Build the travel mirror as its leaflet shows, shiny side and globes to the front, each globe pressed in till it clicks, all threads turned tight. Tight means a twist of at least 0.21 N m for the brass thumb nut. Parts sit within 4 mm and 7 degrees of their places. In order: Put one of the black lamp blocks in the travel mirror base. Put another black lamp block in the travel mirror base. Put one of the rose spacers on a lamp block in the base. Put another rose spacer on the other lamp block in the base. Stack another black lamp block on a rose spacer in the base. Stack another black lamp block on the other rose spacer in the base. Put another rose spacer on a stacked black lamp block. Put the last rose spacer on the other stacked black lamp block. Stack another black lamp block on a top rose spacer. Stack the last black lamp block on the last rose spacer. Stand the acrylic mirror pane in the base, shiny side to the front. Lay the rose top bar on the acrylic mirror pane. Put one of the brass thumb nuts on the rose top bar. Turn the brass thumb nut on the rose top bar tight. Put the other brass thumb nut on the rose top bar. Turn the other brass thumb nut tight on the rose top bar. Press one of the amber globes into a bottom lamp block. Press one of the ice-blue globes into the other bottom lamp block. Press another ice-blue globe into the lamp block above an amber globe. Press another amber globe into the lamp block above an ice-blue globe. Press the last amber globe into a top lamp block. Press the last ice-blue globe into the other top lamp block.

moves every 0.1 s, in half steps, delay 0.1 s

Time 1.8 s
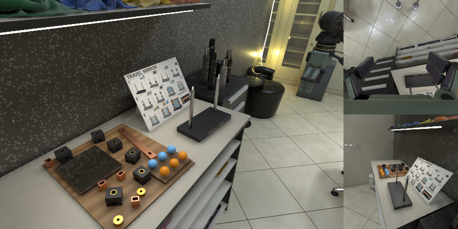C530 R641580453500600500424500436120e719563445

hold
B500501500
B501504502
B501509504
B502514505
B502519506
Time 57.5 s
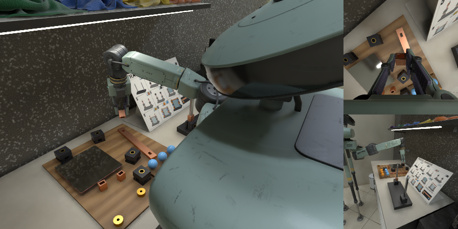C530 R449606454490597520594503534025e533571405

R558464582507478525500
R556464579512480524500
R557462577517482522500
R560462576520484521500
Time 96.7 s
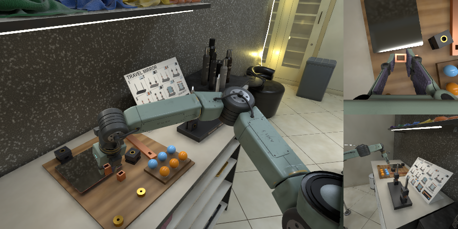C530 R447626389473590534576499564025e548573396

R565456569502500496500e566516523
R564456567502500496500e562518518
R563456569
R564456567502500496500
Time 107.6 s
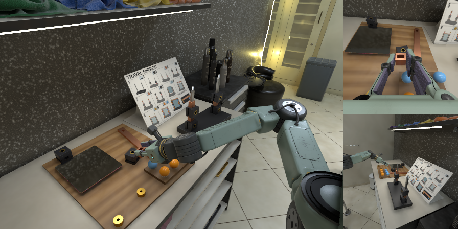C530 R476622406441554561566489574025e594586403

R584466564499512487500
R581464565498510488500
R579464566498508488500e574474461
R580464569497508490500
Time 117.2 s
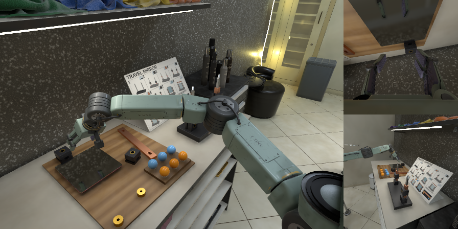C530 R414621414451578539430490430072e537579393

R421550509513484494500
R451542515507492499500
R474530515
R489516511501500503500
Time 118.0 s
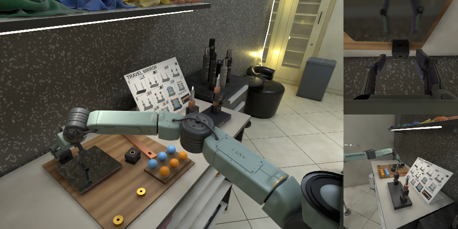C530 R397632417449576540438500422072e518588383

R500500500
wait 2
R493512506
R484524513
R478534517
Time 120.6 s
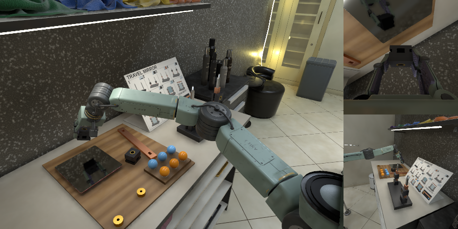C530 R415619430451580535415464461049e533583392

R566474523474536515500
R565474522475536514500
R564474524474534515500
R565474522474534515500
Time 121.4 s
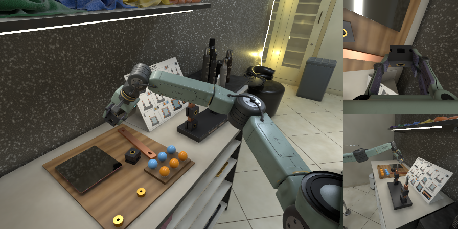C530 R444608440448580530423441525049e561580402

R566472524477534514500
R568472523476534516500
R568472523478536517500
R566472524478536517500
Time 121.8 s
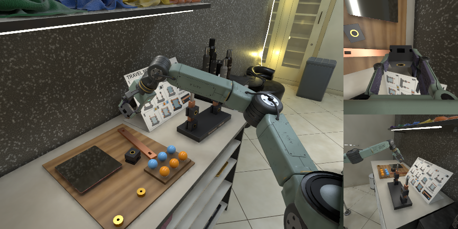C530 R459601445446579530442440555049e575580403

R568470523478536517500
R568472523478534517500
R569470526477536519500
R568472523479534520500
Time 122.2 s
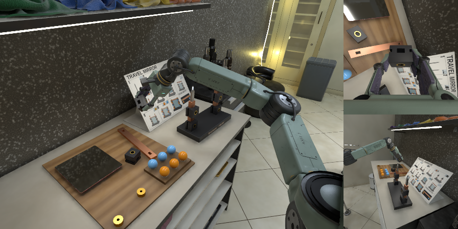C530 R474595450445577532468445577049e588579402

R570472524480536518500
R569470526480536518500
R569470526479536520500
R569472526481534520500
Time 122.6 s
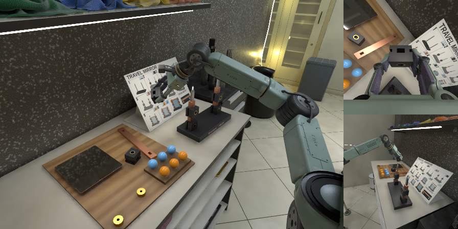C530 R489588455443574536498455589049e600579400

R572470525481536520500
R570470524481536520500
R572470525481536520500
R571470527483534521500
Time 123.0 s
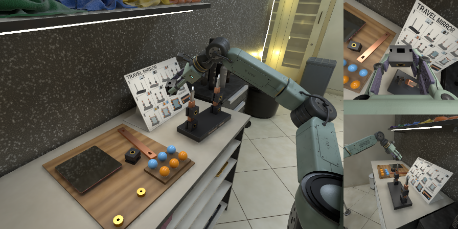C530 R505582461442570541529471591049e611579396

R571470527483534521500
R571472527483536521500
R563486526485532520500
R552500525489528517500
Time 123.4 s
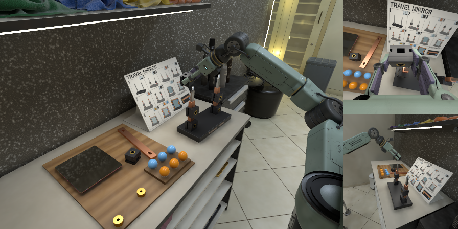C530 R521576466442567547556490582049e620579391

R529518520494518510500
R504526510
R498520506500502500500
R499508502
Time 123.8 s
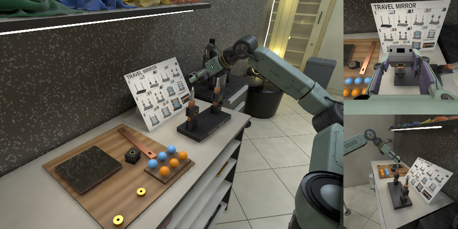C530 R528578471443564552567500574049e625582389

hold
R500500500
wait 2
R498510499499500502500
R496520498e503520503
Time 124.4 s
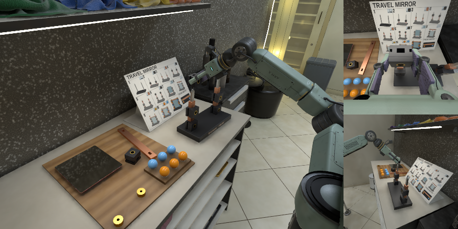C530 R528579471444564552567500574049e625582389

R497524501
R499522502
R500524500
R501524498
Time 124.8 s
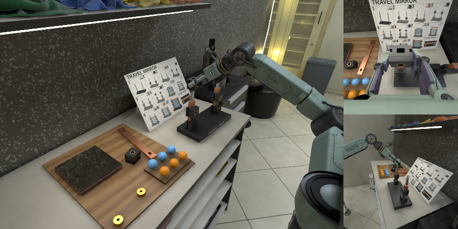C530 R527584471443564552568500574049e625586390

R500526500
R500530500
R500542500
R500550500
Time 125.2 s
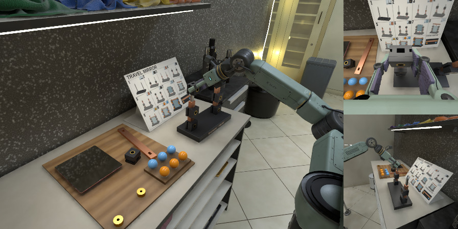C530 R527590471443564552568500574049e627589390

R502546501
R500530500
R500514500
hold
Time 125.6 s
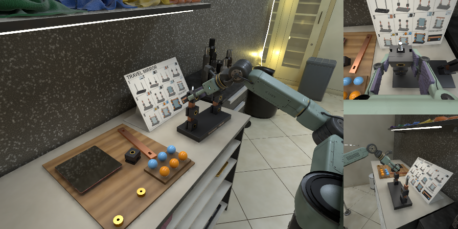C530 R527599471443564552568500574049e629594389

hold
R500502500500500500517
hold
hold
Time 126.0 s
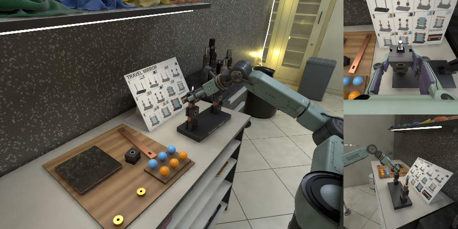C530 R527600471443564552568500574052e629594389

hold
hold
hold
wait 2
R512482487
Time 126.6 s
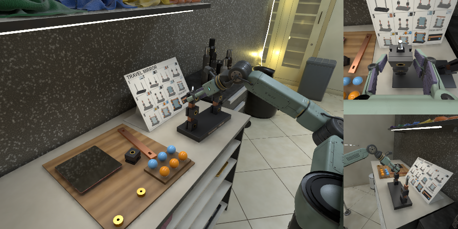C530 R527600471443564552568500574066e629595389

R526464474498500499496
R535456456495500496500
R530462441490496492500
R511486429482492486500
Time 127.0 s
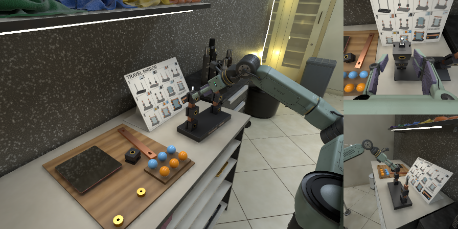C530 R533592464444566550567501574062e632591386

R487514426475490481500
R462530433473488476500
R445532445472488474500
R431532453473488472500
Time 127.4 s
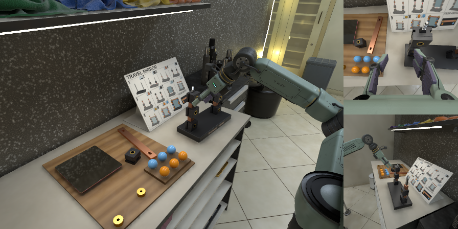C530 R529595449452581533562505578062e631584386

R423532456474488472500
R418534458477488471500
R413534460480488470500
R409532463482490471500
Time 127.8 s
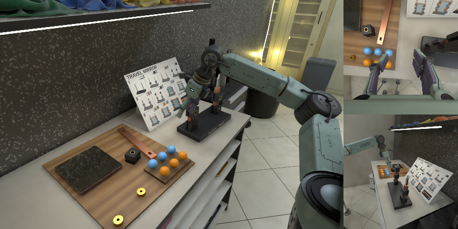C530 R511602439469594513556507583062e611575395

R403532463483490472500
R404532465487490473500
R405532468490490472500
R402530469491490475500
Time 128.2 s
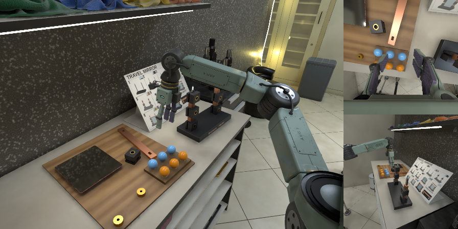C530 R491609432490599500551506586062e582571400

R400530470493492475500
R400532475496492479500
R403534478497492481500
R419542480497494486500
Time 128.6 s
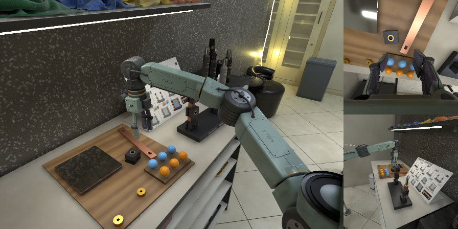C530 R469616426508599493546502589062e549573396

R438552482500496489500
R469550492500498494500
R491540496501498498500
R500522500
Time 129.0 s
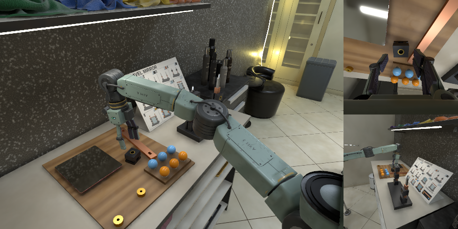C530 R458626423516598492544500590062e528580388

R502508501
hold
R500500500
hold
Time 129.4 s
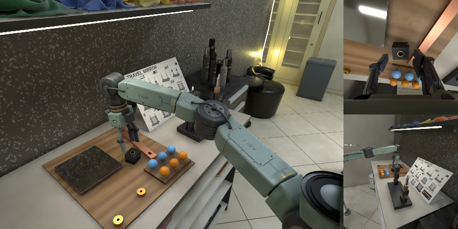C530 R458628423516598493543500590062e530581390

hold
R503518499
R505536498
R508544497
R508542497499500502500
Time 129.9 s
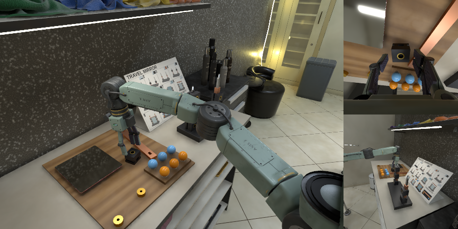C530 R459633422516598493543500590062e531583391

R505536498
R503528497
R501516498
hold
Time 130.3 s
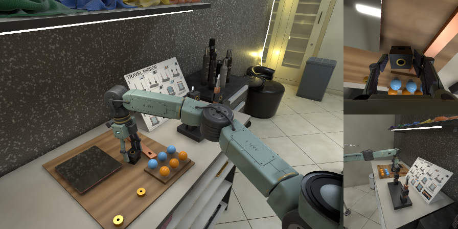C530 R460641421515599492543500590062e535586394

hold
R500500500500500500475
hold
hold
hold
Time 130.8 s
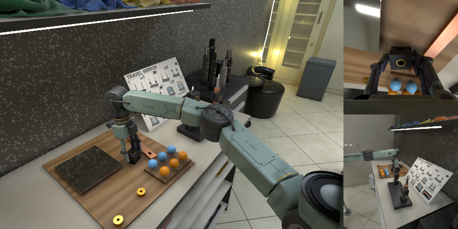C530 R460641422515599492543500590056e535586394

hold
hold
hold
hold
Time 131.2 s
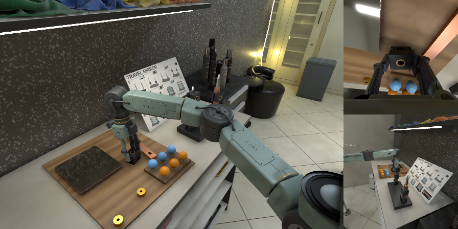C530 R460641422515599492543500590049e535586394

hold
hold
R500478500
R502454501
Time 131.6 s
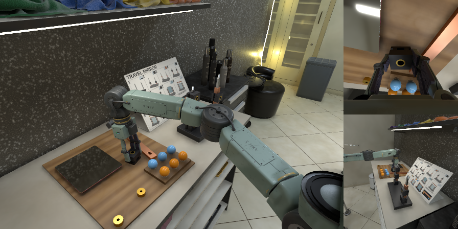C530 R460641422515599492543500590049e535586394

R507432505500500504500
R516422515498500510500
R533422531494500519500
R548428547492500529500
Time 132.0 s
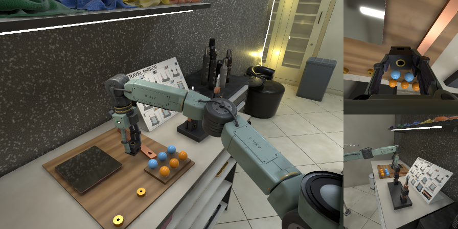C530 R462627423511599492543502590049e537580394

R555434557495500535500
R553440560496500537500
R552442564500502537500
R555442567502504538500
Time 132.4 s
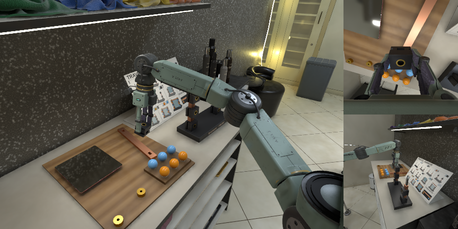C530 R473613435487598488541516590049e557576400

R556446570505504536500
R557448573507506535500
R559452573510508534500
R561452572512508533500
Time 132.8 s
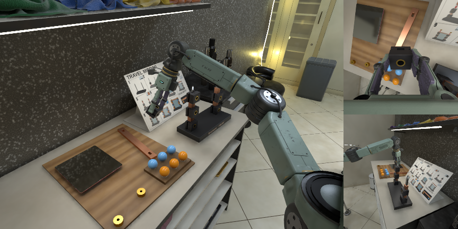C530 R485600450460591493538524589049e576577402

R564454571513508531500
R566458572514510529500
R568462573517512528500
R572464572518512529500
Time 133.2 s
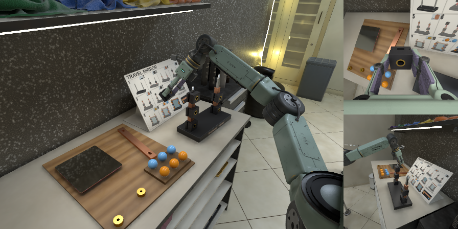C530 R499590466439579504538524589049e591580402

R574466567519512527500
R578468568520514525500
R581470565521516523500
R584474564521516522500
